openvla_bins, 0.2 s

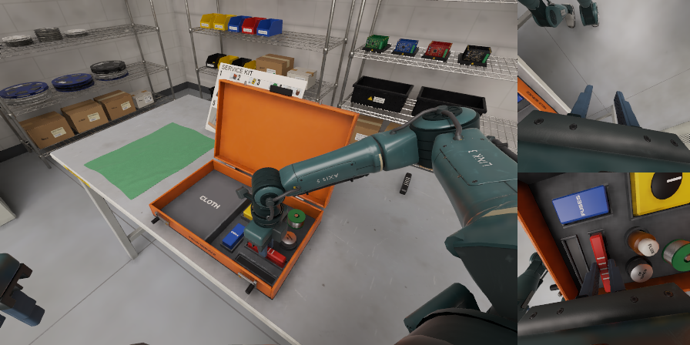R 18 187 587, 0 76 65, 57 -53 62, 17. L -342 204 327, 0 76 65, -98 12 -14, 40. Base. Head -26 40. Camera 562, 0 -77 -64

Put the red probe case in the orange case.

128 134 133 128 128 128 32 128 128 128 128 128 128 93 128 128 128 128 128
